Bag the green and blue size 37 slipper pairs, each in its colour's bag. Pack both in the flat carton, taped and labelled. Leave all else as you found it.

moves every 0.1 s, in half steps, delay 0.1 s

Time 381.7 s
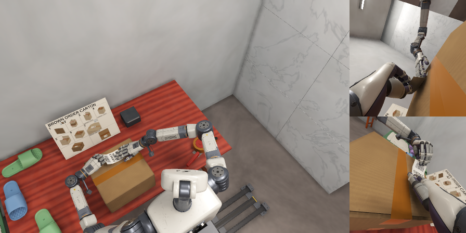C556 R435888430484599496404484477031t555604575i527644596m504656599r482646597l460623585e545826441 L396871417540556573437574478000t515459624i521447625m505449625r488454620l472451609e399863310

Rm500496504r501499500
hold
Rr501499501
Rr501500501 L502500501
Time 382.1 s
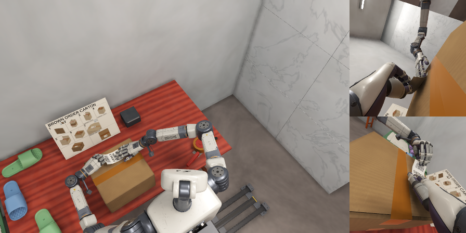C556 R435888430484599496404484477031t555604575i527644596m504655599r482645596l460623585e545826441 L396871417540556573437574478000t515459624i521447625m505449625r488454620l472451609e399863310

hold
Rm500496505r501499502
Ri501499500r500499501
Rm501495506
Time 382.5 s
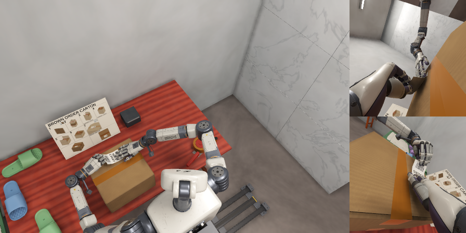C556 R435888430484599496404484477031t555604575i527644596m504655599r483646597l460623585e545826441 L396871417540556573437574478000t515459624i521447625m505449625r488454620l472451609e399863310

Rr500500499 Lt500494498i499504498m500503498
Ri500498501m501495506r500499501 Lt501500500i500501500m500501500
Rm500495507 Lt500502500i500498500m500498500r500498500l500498500
Ri500499501 Lt500504500i500496500m500496500r500495500l499496500
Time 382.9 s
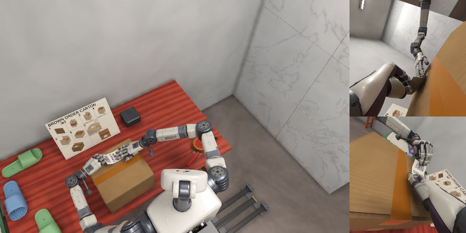C556 R435888430484599496404484477030t555604575i527642596m504655600r483645597l460623585e545826441 L396871417540556573437574478000t515460624i521446625m505448626r488453620l472451609e399863310

Rm500493508 Lt500511500i500490500m500488501r500488501l499487501
Ri500500501m500492509 Lt500525500i500485500m500477501r500478501l499477501
Ri500499502m501491509 Lt500526499i500483500m500481500r500482501
Ri500500501m501493507 Lt499522498
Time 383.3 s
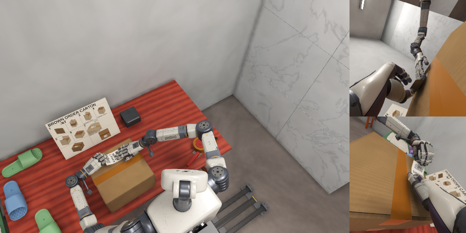C556 R435888430484599496404484477030t555604575i527642597m504654601r483645598l460623585e545826441 L396871417540555573437574478040t516483624i521430625m504427626r488432621l471429610e399863310

Ri500501500 Lt498512498r500491500l501492499
Ri499500500 Lt499497500
Ri499501499 L491502496t500494501
L479502488t500492501
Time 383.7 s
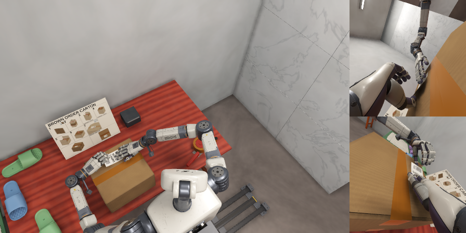C556 R435888430484599496404484477030t555604575i527643597m504654601r483645598l460623585e545826441 L396871417540556573437574478045t515486624i521426625m504425626r488425621l472423609e399863310

Rm500493508 L469500482t500495501
Rr499500500 L465498480e496494496
Rm500492508 L462498477
L456498471
